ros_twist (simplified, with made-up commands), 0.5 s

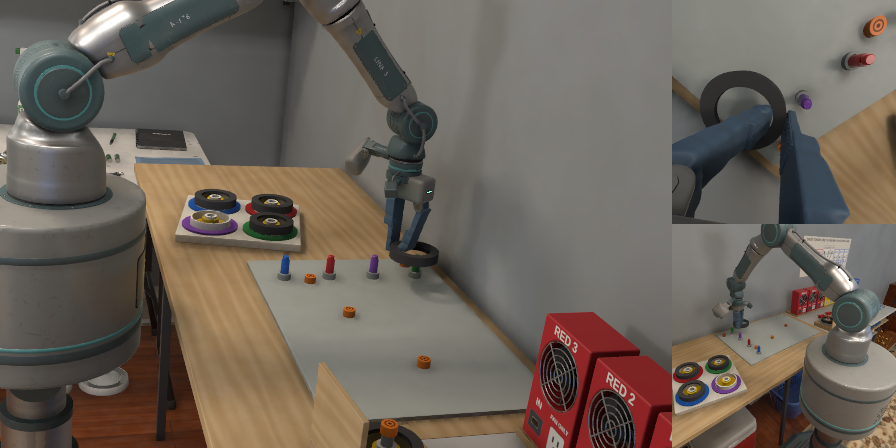R 662 105 82, 1 0 -100, -56 83 0, 16. Base. Camera 40 -1373 676, 30 89 -33, 95 -28 11

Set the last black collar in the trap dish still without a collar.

twist: {linear: {x: -0.174, y: 0.155, z: 0.012}, angular: {x: 0.00, y: 0.01, z: -0.10}}
gripper: {position: 0.000}
cmd_vel: {linear: {x: 0.000, y: 0.000}, angular: {z: 0.000}}
